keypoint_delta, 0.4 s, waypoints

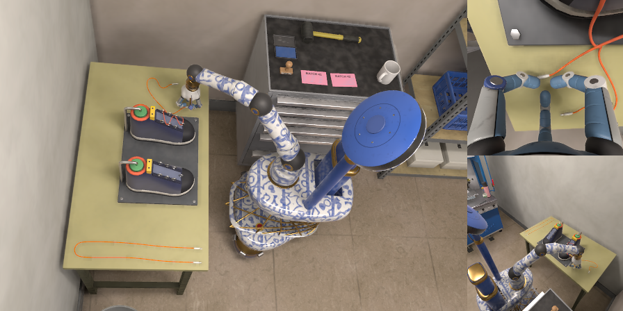R 107 1930 1201, -4 100 -1, -88 -3 48, 19, tips 0 -17 132, 15 9 132, -15 9 132. Base. Camera 1962, 15 89 44, 99 -17 0

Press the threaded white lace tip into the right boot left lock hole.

R499500500493500522493498475i500500500m499500500 B500500500
